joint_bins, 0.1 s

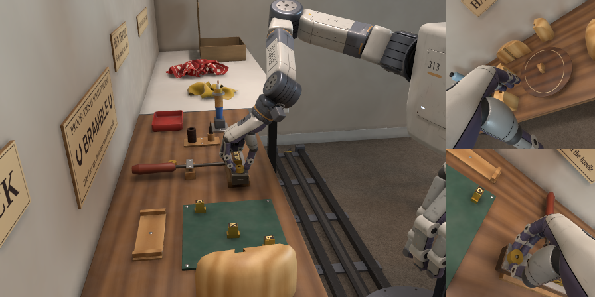R joints 111 47 -125 121 -127 70 -78, 529 -216 69, 0 0 -100, 95 -31 0, 18, tips 15 30 124, 24 63 125, 6 63 125, -10 40 65, -22 39 59. L joints 55 72 -19 113 74 -97 28, 489 399 272, 0 0 -100, -100 0 0, 96, tips 15 12 123, 21 -106 124, 4 -106 125, -13 -107 122, -28 -104 102. Torso joints 593. Base. Camera 818 654 539, -25 -87 -42, -96 29 -3

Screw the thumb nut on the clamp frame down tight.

122 116 135 115 146 153 163 7 127 125 130 128 130 129 128 130 129 128 128 127 128 128 128 129 128 128 129 128 127 129 255 128 128 128 128 128 128 128 128 128 128 128 128 128 128 128 128 128 128 128
